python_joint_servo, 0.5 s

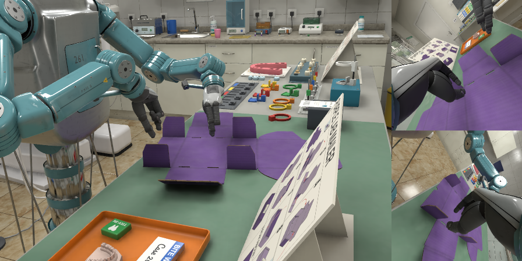R joints 30 52 -39 132 65 -65 -31, 365 -139 965, 25 2 -97, 11 99 5, 17, tips 15 24 124, 16 68 125, 6 43 74. L joints 47 12 -46 78 71 -58 -43, 503 -43 923, 6 -28 -96, -21 93 -29, 4, tips 16 -31 123, 16 -57 123, 6 -44 73. Torso joints 360. Base. Camera 642 -1048 1300, -17 92 -34, 99 17 -5
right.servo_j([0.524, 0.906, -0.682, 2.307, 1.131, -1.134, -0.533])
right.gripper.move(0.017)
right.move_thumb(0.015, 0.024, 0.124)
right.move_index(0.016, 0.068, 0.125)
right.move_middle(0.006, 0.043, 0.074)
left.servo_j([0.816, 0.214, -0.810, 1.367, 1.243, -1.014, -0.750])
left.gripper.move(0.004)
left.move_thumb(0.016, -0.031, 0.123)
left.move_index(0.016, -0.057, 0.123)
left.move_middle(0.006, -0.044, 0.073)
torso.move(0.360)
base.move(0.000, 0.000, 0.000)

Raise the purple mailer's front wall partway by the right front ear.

right.servo_j([0.497, 0.862, -0.765, 2.373, 0.976, -1.159, -0.533])
right.gripper.move(0.018)
right.move_thumb(0.015, 0.023, 0.124)
right.move_index(0.016, 0.070, 0.125)
right.move_middle(0.006, 0.044, 0.074)
left.servo_j([0.810, 0.131, -0.793, 1.169, 1.331, -0.955, -0.973])
left.gripper.move(0.010)
left.move_thumb(0.015, -0.028, 0.124)
left.move_index(0.015, -0.065, 0.125)
left.move_middle(0.006, -0.044, 0.074)
